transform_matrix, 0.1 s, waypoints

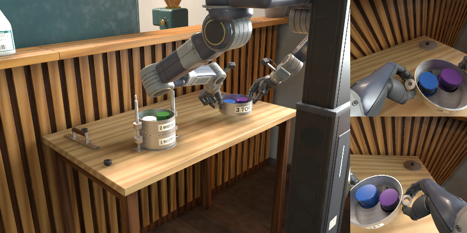R 375 -347 79, 24 40 -88, 87 -50 0, 23, tips 15 28 124, 24 66 126, 6 65 124, -10 43 56, -22 41 51. L 437 -178 79, -8 -46 -88, -98 17 0, 23, tips 15 -26 124, 24 -64 125, 6 -64 125, -10 -43 56, -22 -42 51. Base. Camera -547 971 579, 69 -63 -34, -68 -73 -2
right matrix: 0.441 0.866 0.236 0.375 0.766 -0.500 0.405 -0.347 0.468 0.002 -0.883 0.079; gripper: 0.023; thumb: 0.015 0.028 0.124; index: 0.024 0.066 0.126; middle: 0.006 0.065 0.124; ring: -0.010 0.043 0.056; little: -0.022 0.041 0.051
left matrix: -0.153 -0.985 -0.082 0.437 -0.869 0.173 -0.463 -0.178 0.470 0.000 -0.883 0.079; gripper: 0.023; thumb: 0.015 -0.026 0.124; index: 0.024 -0.064 0.125; middle: 0.006 -0.064 0.125; ring: -0.010 -0.043 0.056; little: -0.022 -0.042 0.051
base: 0.000 0.000 0.000

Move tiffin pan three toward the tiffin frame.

right matrix: 0.441 0.866 0.235 0.380 0.767 -0.499 0.402 -0.347 0.466 0.003 -0.885 0.077; gripper: 0.008; thumb: 0.018 0.049 0.118; index: 0.022 0.054 0.122; middle: 0.006 0.057 0.121; little: -0.021 0.041 0.051
left matrix: -0.163 -0.983 -0.085 0.440 -0.868 0.184 -0.461 -0.178 0.468 -0.001 -0.884 0.077; gripper: 0.008; thumb: 0.018 -0.048 0.117; index: 0.022 -0.053 0.121; middle: 0.006 -0.056 0.122; ring: -0.010 -0.044 0.056; little: -0.021 -0.041 0.051
base: 0.061 0.003 -0.005
